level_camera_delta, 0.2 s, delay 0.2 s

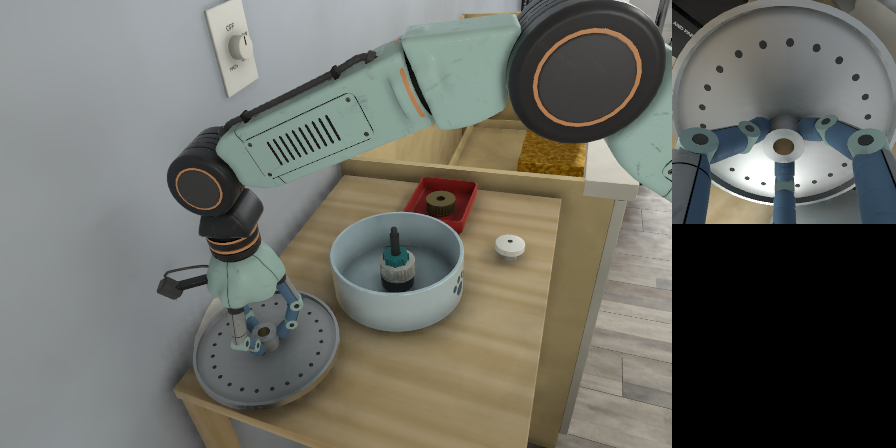R -160 480 449, 0 100 0, 27 0 96, 27, tips 0 -20 147, 17 11 146, -19 12 146. Base. Camera 1373, -7 57 82, 99 13 0

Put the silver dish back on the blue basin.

R532418522500509500485t500522489i476485485m525484484 B500500500
